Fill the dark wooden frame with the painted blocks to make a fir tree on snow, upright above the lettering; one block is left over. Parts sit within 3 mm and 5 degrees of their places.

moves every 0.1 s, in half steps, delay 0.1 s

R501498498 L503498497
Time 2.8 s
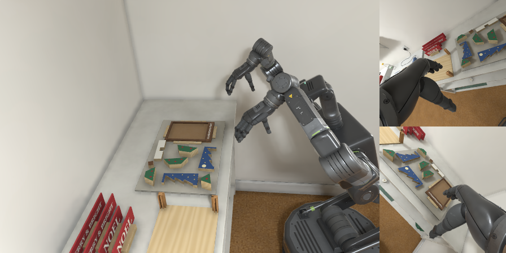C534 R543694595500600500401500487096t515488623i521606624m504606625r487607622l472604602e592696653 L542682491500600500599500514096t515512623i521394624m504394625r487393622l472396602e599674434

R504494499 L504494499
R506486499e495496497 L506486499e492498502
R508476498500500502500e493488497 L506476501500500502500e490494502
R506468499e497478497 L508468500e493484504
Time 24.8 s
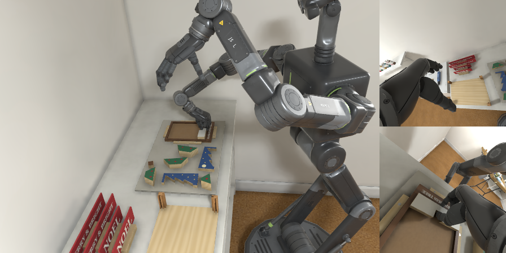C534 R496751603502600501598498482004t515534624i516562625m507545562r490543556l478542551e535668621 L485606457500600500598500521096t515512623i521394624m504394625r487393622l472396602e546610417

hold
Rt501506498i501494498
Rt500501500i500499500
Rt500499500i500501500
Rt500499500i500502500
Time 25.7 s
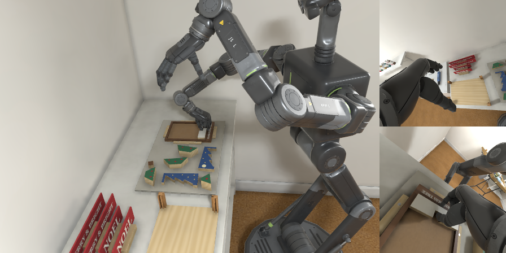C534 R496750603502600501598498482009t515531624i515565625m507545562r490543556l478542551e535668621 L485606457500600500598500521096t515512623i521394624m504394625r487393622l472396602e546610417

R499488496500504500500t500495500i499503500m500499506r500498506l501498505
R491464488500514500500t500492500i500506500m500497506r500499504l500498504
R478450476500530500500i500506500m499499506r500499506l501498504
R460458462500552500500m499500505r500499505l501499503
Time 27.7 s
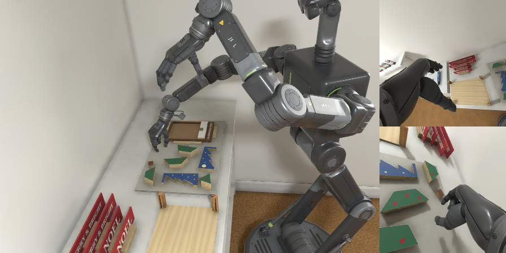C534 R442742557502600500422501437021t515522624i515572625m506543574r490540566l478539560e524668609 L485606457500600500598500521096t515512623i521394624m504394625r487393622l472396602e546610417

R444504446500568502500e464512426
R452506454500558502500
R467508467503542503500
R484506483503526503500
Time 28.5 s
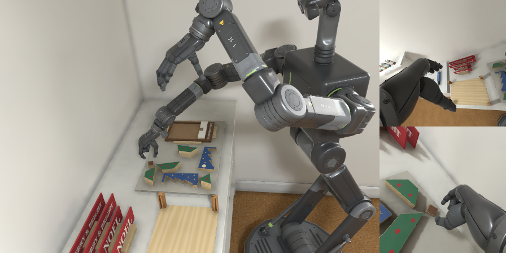C534 R429745546500600500401500484021t515522624i515572625m506543574r490540566l478539560e515670592 L485606457500600500598500521096t515512623i521394624m504394625r487393622l472396602e546610417

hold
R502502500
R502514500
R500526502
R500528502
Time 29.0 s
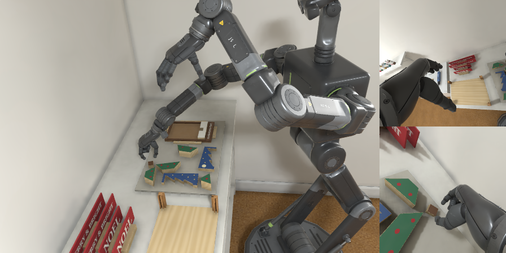C534 R429746546500600500401500483021t515522624i515572625m506543574r490540566l478539560e515671591 L485606457500600500598500521096t515512623i521394624m504394625r487393622l472396602e546610417

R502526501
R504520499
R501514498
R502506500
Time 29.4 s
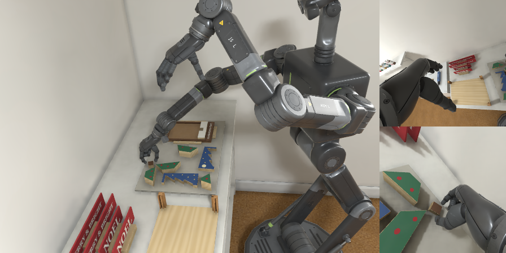C534 R429752546500600500401500483021t515522624i515572625m506543574r490540566l478539560e516674588 L485606457500600500598500521096t515512623i521394624m504394625r487393622l472396602e546610417

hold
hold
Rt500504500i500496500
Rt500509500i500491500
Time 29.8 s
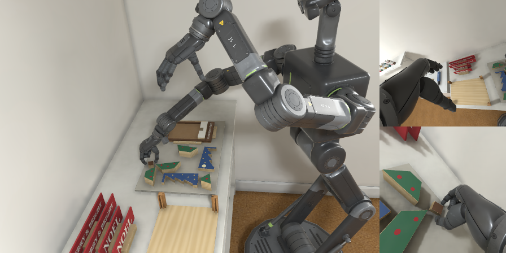C534 R429753546500600500401500483020t515522624i515572625m506543574r490540566l478539560e516675588 L485606457500600500598500521096t515512623i521394624m504394625r487393622l472396602e546610417

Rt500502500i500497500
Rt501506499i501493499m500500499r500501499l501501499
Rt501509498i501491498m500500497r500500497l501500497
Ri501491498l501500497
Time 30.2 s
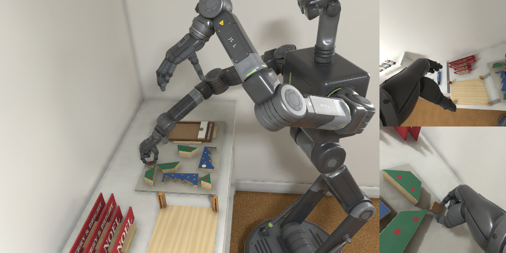C534 R429753546500600500401500483011t515528624i516566625m506543573r490540565l479539559e516675588 L485606457500600500598500521096t515512623i521394624m504394625r487393622l472396602e546610417

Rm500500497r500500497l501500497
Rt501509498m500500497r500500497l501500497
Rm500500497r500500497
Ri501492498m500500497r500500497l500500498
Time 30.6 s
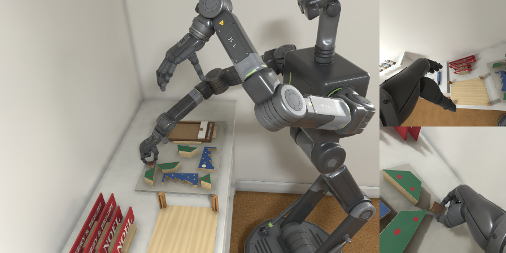C534 R429753546500600500401500483010t515529624i515565625m506543569r490540561l480539555e516675588 L485606457500600500598500521096t515512623i521394624m504394625r487393622l472396602e546610417

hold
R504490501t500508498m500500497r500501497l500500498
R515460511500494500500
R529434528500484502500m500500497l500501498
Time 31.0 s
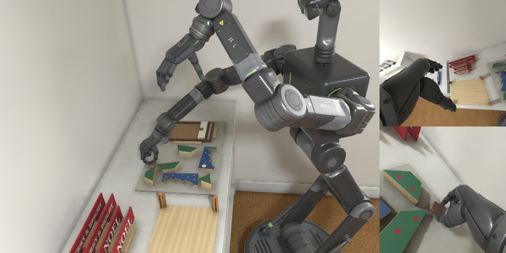C534 R429752546500600500401500483010t515529624i515565625m506543566r491540558l479539553e516675588 L485606457500600500598500521096t515512623i521394624m504394625r487393622l472396602e546610417

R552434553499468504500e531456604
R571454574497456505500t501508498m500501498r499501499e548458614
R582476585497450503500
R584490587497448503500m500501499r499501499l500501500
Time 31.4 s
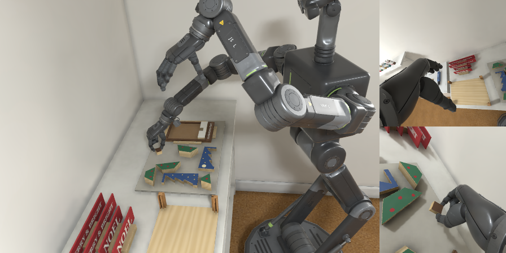C534 R440741558497600499408497460010t515529624i515565625m506544563r490541557l479540551e523666608 L485606457500600500598500521096t515512623i521394624m504394625r487393622l472396602e546610417

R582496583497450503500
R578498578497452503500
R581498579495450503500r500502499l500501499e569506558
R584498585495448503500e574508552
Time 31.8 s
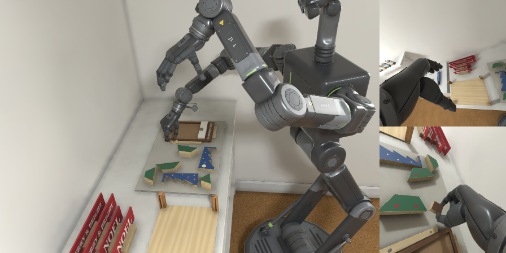C534 R457741575496600496428494431010t515529624i515565625m506545562r490542556l478541551e537663625 L485606457500600500598500521096t515512623i521394624m504394625r487393622l472396602e546610417

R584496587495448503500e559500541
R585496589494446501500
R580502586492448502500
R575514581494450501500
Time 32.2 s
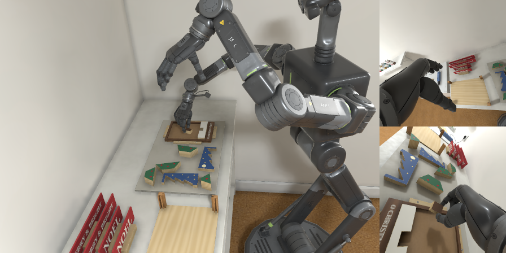C534 R475741593496600491459490409010t515529624i515565625m506545562r490543555l478542550e551662634 L485606458500600500598500521096t515512623i521394624m504394625r487393622l472396602e546610417

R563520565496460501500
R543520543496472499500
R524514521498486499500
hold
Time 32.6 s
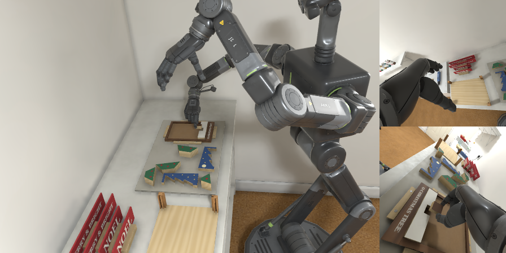C534 R486745605498599486483486402010t515529624i515565625m506545562r490543555l478542550e555663636 L485606457500600500598500521096t515512623i521394624m504394625r487393622l472396602e546610417

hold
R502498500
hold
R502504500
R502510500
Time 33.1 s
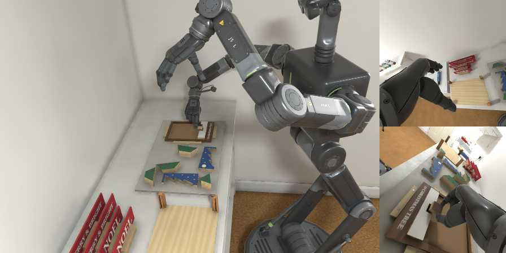C534 R486746605498599487483487402010t515529624i515565625m506545562r490543555l478542550e554664636 L485606457500600500598500521096t515512623i521394624m504394625r487393622l472396602e546610417

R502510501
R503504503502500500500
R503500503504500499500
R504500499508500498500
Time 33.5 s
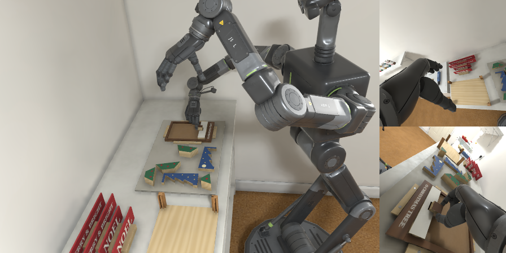C534 R486748606499599487483487402010t515529624i515565625m506545562r490543555l478542550e554665635 L485606457500600500598500521096t515512623i521394624m504394625r487393622l472396602e546610417

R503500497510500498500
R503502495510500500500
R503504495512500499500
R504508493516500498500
